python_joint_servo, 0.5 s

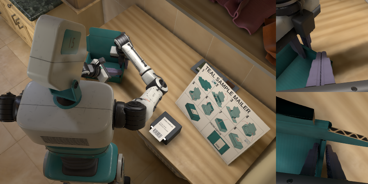R joints 49 21 -49 81 43 -98 47, 540 -155 30, 11 -1 -99, -12 -99 0, 19. L joints 32 10 -57 103 28 -62 8, 461 -138 81, 41 -63 -65, -84 -55 0, 0. Torso joints 394. Base. Camera -417 -262 1430, 49 1 -87, 6 -100 2
right.servo_j([0.852, 0.363, -0.856, 1.421, 0.754, -1.719, 0.825])
right.gripper.move(0.019)
left.servo_j([0.552, 0.180, -0.998, 1.805, 0.481, -1.075, 0.140])
left.gripper.move(0.000)
torso.move(0.394)
base.move(0.000, 0.000, 0.000)

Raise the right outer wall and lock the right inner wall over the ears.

right.servo_j([0.854, 0.361, -0.855, 1.413, 0.757, -1.718, 0.819])
right.gripper.move(0.018)
left.servo_j([0.545, 0.175, -1.008, 1.774, 0.475, -1.061, 0.132])
left.gripper.move(0.005)
